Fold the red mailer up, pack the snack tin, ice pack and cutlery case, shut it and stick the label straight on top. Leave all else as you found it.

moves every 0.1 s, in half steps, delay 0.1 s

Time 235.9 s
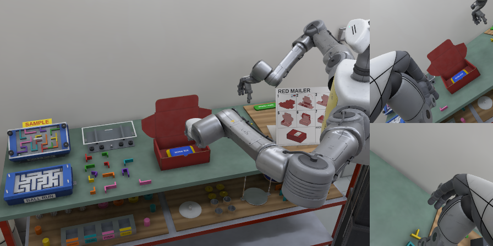C535 R584759689500600499467501594065t512511634i525592636m507592635r489592631e668676702 L515709522494597525522526406000t522453587i519448634m507453580r489457571e575653417

R557520590501474502500e565442487
R557520590501474502500e550448486
R557522590501474502500
R557526588501478502500
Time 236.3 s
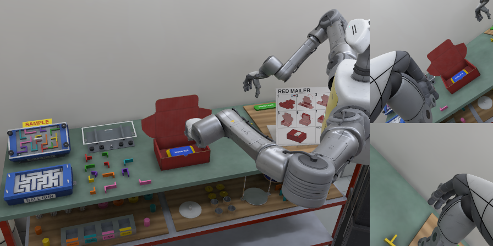C535 R596764710500600500448500585065t512511634i525592636m507592635r489592631e682663700 L515709522494597525522526406000t522453587i519448634m507453580r489457571e575653417

R559536583
R560548578
R558560571500510500500
R557568560500522500500
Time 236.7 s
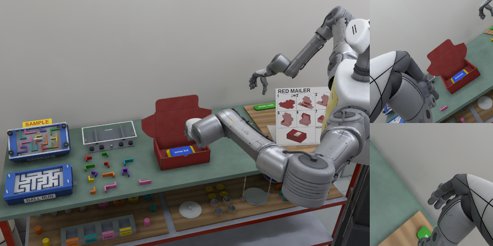C535 R609772728500600500440500580065t512511634i525592636m507592635r489592631e687660698 L515709522494597525522526406000t522453587i519448634m507453580r489457571e575653417

R555572553502530501500
R554576549502536501500
R553580545502538499500
R550574542502536499500
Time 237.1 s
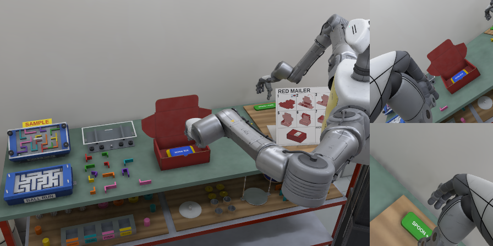C535 R621788741500600499457500590065t512511634i525592636m507592635r489592631e687671700 L515709522494597525522526406000t522453587i519448634m507453580r489457571e575653417

R532544524502522499500
R510512505
hold
R499496496
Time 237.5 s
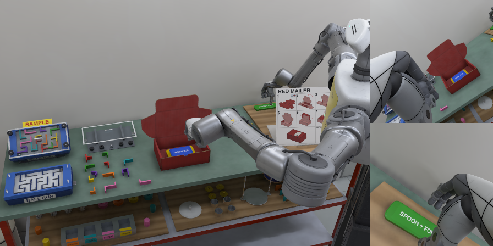C535 R628799747500600500473500596065t512511634i525592636m507592635r488592631e686680700 L515709522494597525522526406000t522453587i519448634m507453580r489457571e575653417

R499502498
R495524497500502500500
R493548496e480548502
R493550498
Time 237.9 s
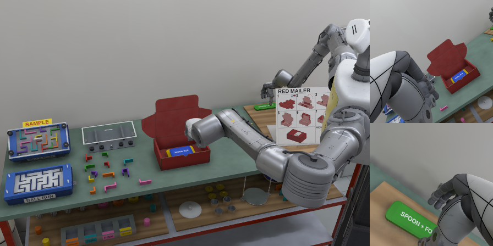C535 R627801747500600500474500596065t512511634i525592636m507592635r488592631e685682700 L515709522494597525522526406000t522453587i519448634m507453580r489457571e575653417

R498538499
R503520497
R503504495502502501500
hold
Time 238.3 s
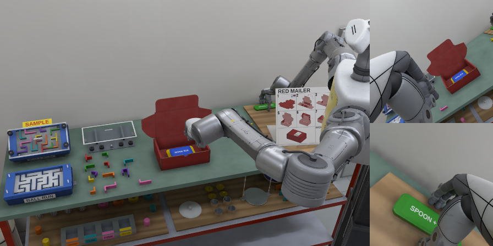C535 R626810747500600500474500597065t512511634i525592636m507592635r488592631e683690700 L515709522494597525522526406000t522453587i519448634m507453580r489457571e575653417

R501498498500500500500t500502500i500499500m500498500r500498500
Rt501505500i500495500m500494500r500494500
Rt501508500i500492500m500491500r500491500
Rt502510500i500490500m500489500r500490500
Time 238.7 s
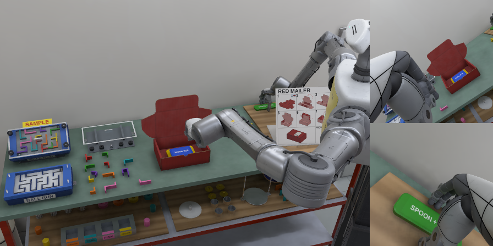C535 R626810747500600500474500597062t512512634i525591636m507591635r489590631e683691700 L515709522494597525522526406000t522453587i519448634m507453580r489457571e575653417

Rt502510500i500489500m500488500r500489500
Rt500499500i500499500m500499500r500496500
Rt500504499i500497499m500499499
Rt501511498i500495499m499498499r500498500
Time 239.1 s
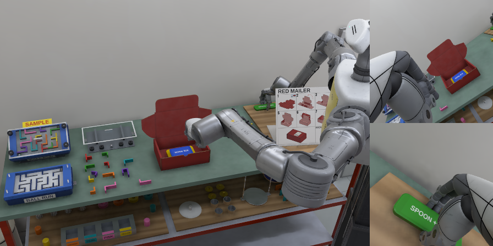C535 R626810747500600500474500597043t514521634i525580636m507580636r489579631e683691700 L515709522494597525522526406000t522453587i519448634m507453580r489457571e575653417

Rt501518497i499490498m499494499
Rt501516497
Rt501516497i499490498m500495499r500497499
Rt501516497
Rt501516497
Rt501516497
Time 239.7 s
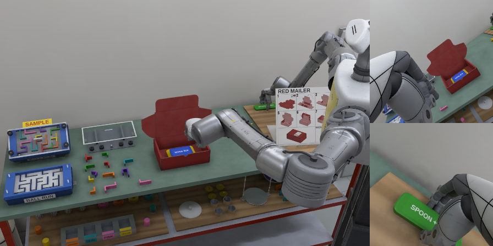C535 R626810747500600500474500597039t514523634i525579635m506579635r488579631e683691700 L515709522494597525522526406000t522453587i519448634m507453580r489457571e575653417

Rt501516497
Rt500516497
Rt500516497
Rt500516497
Rt500516497
R501498496t500516497
R499498496t500516497
Rt500516497
Rt500516497
Rt500516497
Rt500516497
R501480498t500516497
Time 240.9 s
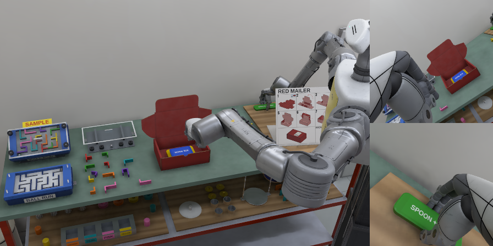C535 R626810747500600500474500597039t514523634i525579635m506579635r488579631e683691700 L515709522494597525522526406000t522453587i519448634m507453580r489457571e575653417

R501446498t500516497
R491418490500494500500t500516496
R473408479500484500500t500516496
R458408471500476500500t500516496
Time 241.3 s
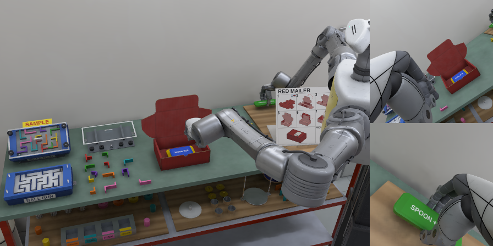C535 R625800746500600500473500596039t514523634i525579635m506579635r488579631e685682700 L515709522494597525522526406000t522453587i519448634m507453580r489457571e575653417

R451410466500472500500t499516497
R447416461500470500500t499516497r500498500
R444420458498470501500t499516497
R443428448498472501500t499516497
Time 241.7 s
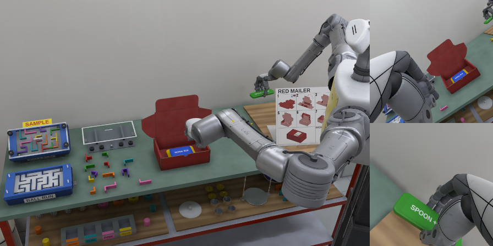C535 R614781739500600501454499589039t514523634i525579635m506579635r488579631e686668700 L515709522494597525522526406000t522453587i519448634m507453580r489457571e575653417

R444440435500474500500t499516497
R444456422500478500500t499516497r500497500
R446474414498484501500t499516496
R447486409498486501500t499516496e475518507
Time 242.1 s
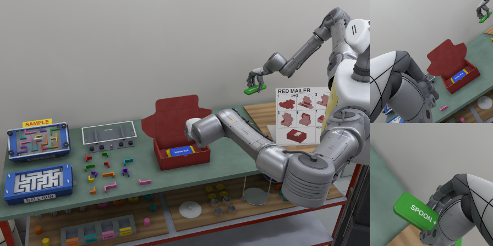C535 R601768725500600501438499578039t514523634i525579635m506579635r488579631e686661699 L515709522494597525522526406000t522453587i519448634m507453580r489457571e575653417

R450494406500488500500t499516496r500496499e472522510
R452496406500488500500t499516497
R452500406500488500500t499516497
R452500406500490500500t499516497r500497499
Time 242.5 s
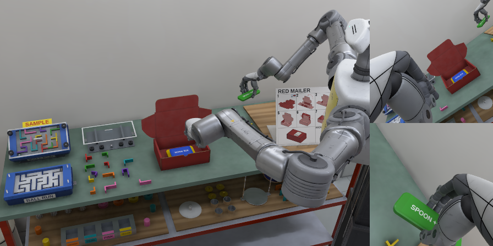C535 R590767705500600501430500572039t514523634i525579635m506579635r488578631e680666700 L515709522494597525522526406000t522453587i519448634m507453580r489457571e575653417

R451498404498490501500t499516496
R450496406498488501500t499517496
R452498406498490501500t499517496
R450500406500494500500t498516496r500498500e425556499
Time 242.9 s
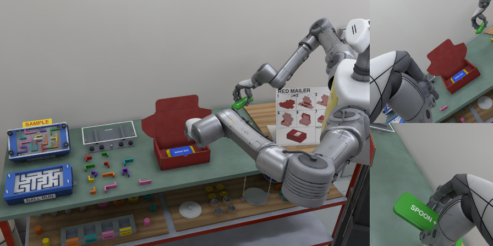C535 R578767685500600500425500566039t514523634i525579635m506579635r488578631e671677702 L515709522494597525522526406000t522453587i519448634m507453580r489457571e575653417

R449500409t498516496
R445500410500502500500t498516497
R445502410498508501500t498516497r500497499
R441506413500514500500t498516497
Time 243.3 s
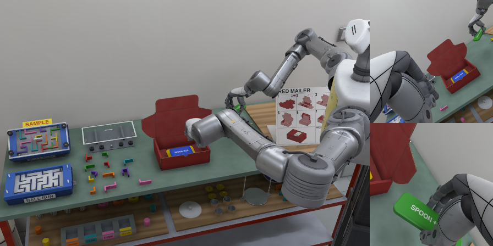C535 R567767665500600500424500564039t514523634i525579635m506579635r488578631e654690701 L515709522494597525522526406000t522453587i519448634m507453580r489457571e575653417

R438508416500518500500t498516496e385564454
R432508422500522500500t498517496e384556446
R424512431500524500500t498517496e387554435
R417518443501524502500t498516497e396548430
